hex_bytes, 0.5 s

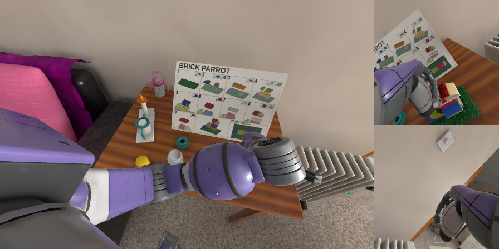R 717 393 201, 52 78 36, 48 -61 63, 0, tips 18 38 106, 19 56 108, 6 43 74, -10 40 66. L 206 437 209, 1 100 1, -26 1 -97, 0, tips 18 -41 102, 20 -52 103, 7 -43 71, -10 -40 63. Base. Head 29 52. Camera 554, 0 78 62, 100 0 0

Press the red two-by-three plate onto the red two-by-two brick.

800800800800800800FFF80080080080080080080080080080080080080E80161D800800800FFD7EC8A887B7E774787A80180B81B800800834800800800800800
